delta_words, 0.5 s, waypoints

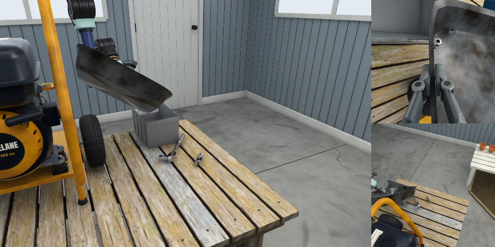R -258 336 1081, 42 73 -54, 44 -68 -58, 6. Base. Camera 563, -1 41 91, 100 1 0

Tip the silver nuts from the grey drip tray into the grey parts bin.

R left 1 up 1 near 1 tipnear 1 close 6
